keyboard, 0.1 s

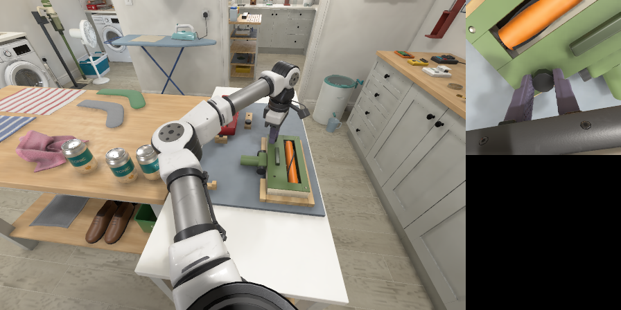R 148 434 559, 0 100 0, -47 0 -88, 25. Base. Camera 514, 0 68 73, 100 0 0

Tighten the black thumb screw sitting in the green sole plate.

> e13 x25
